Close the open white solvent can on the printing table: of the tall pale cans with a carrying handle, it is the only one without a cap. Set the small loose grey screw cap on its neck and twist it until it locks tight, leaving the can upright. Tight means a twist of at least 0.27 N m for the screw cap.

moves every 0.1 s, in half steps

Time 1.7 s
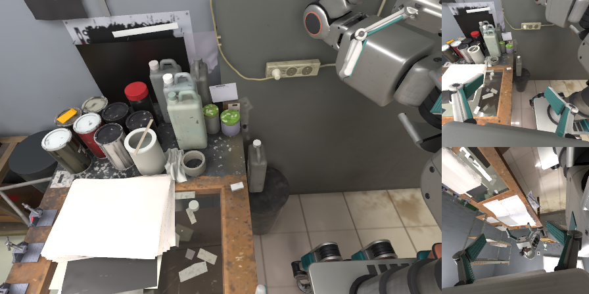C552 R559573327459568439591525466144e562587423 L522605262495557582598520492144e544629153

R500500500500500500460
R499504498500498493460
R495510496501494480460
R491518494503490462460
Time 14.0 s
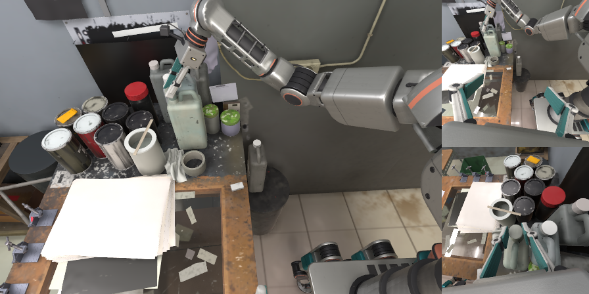C552 R445636415443581484472499596034e548630403 L522605261495557582598520492144e544629153

hold
hold
hold
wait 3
R500500500497500499500
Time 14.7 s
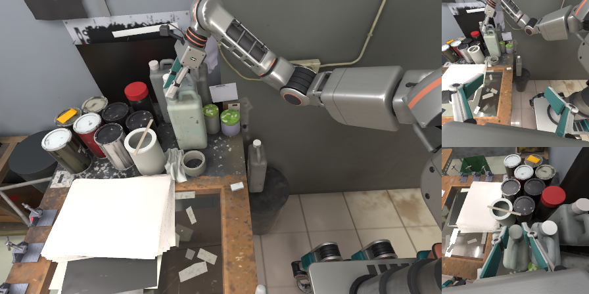C552 R445636415443581484472499596034e548630403 L522605262495557582598520492144e544629153

hold
hold
hold
R500500500500502500500
hold
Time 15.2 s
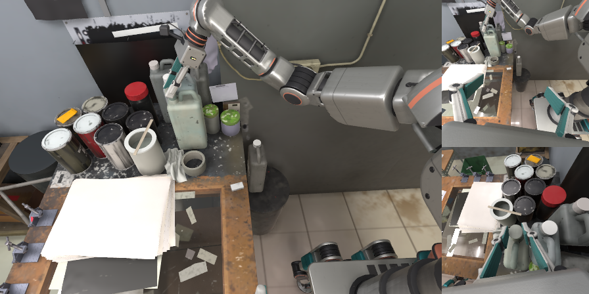C552 R445636415443581483472500596034e548630403 L522605262495557582598520492144e544629153

R500502500
R500506500
R500512500
R500516500
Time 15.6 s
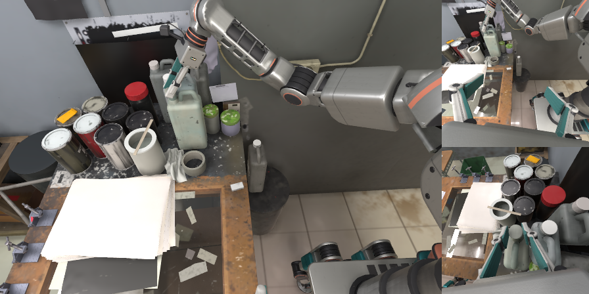C552 R445636415443581484473500596034e548630403 L522605262495557582598520492144e544629153

R500500500
hold
hold
hold
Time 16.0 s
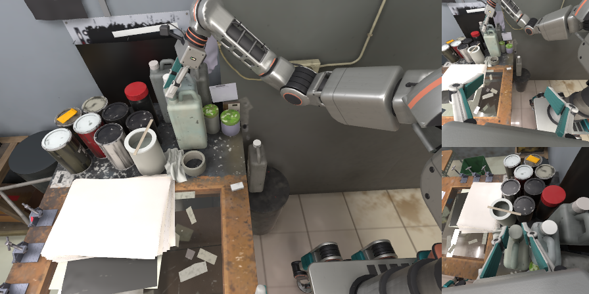C552 R445636415443581484473500596034e548630403 L522605262495557582598520492144e544629153

hold
hold
hold
R498500501500498500500
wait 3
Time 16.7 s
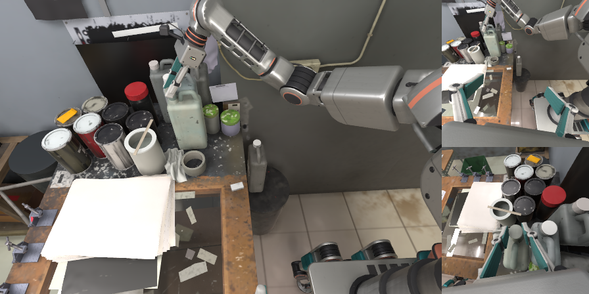C552 R445636415443581483472500596034e548630403 L522605262495557582598520492144e544629153

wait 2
R502502499
R501504497502502499500
R502510499
R500514500
R500500500500500500500
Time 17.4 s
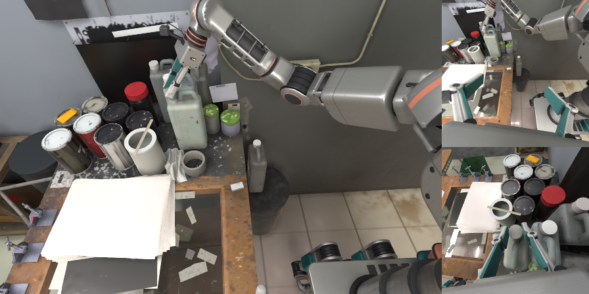C552 R445636415443581485473499596034e549630403 L522605261495557582598520492144e544629153

hold
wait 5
R500498500
hold
R503496501501500497500
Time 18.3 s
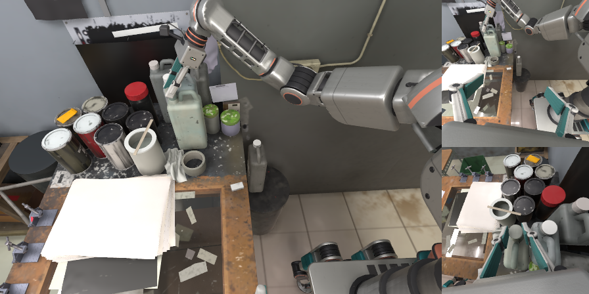C552 R445636415443581484473500596034e548630404 L522605262495557582598520492144e544629153

R506496501501500494500
hold
hold
hold
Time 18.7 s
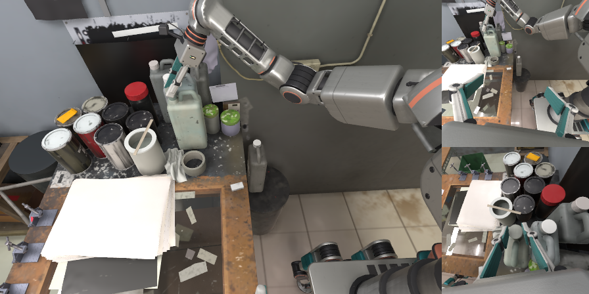C552 R446635415445582485473500596034e548628404 L522605262495557582598520492144e544629153

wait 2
R500500500500502500500
R500504500
R500510500
R500514500
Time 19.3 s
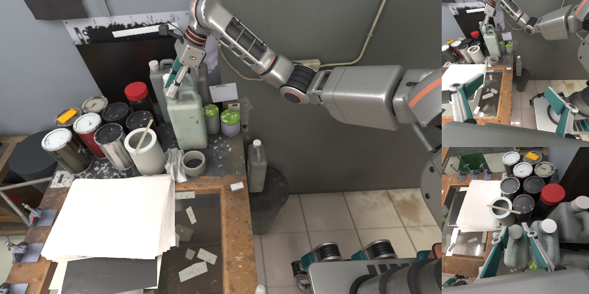C552 R446635415445582485474500596034e548629404 L522605262495557582598520492144e544629153

R500516500
R500516500
R500516500
R500516500
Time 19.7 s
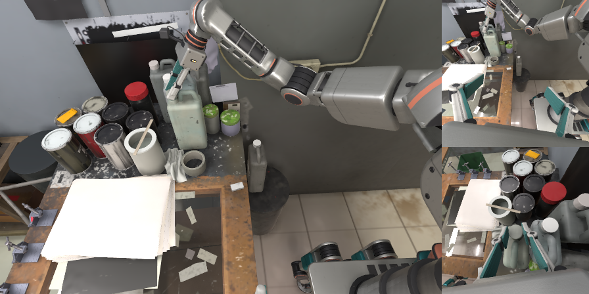C552 R446638415445582485474500596034e549630404 L522605262495557582598520492144e544629153

R500514500
hold
R500500500
hold
hold
